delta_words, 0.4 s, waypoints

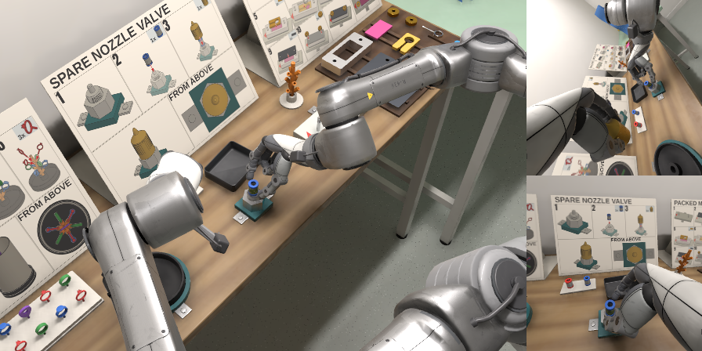R -13 963 759, -49 84 -23, -42 0 91, 19, tips 15 26 134, 17 76 135, 7 47 81, -10 44 71. L -151 820 606, -37 91 20, -28 10 -96, 28, tips 15 -28 134, 26 -72 135, 7 -73 135, -11 -47 60. Camera 1887, 0 78 63, 100 0 0

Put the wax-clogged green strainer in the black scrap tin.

R left 2 down 1 tipaway 0 close 2t500503500i499498500m500500500r500500500 L right 1 close 15t501458482i497520493m499522490r500500500
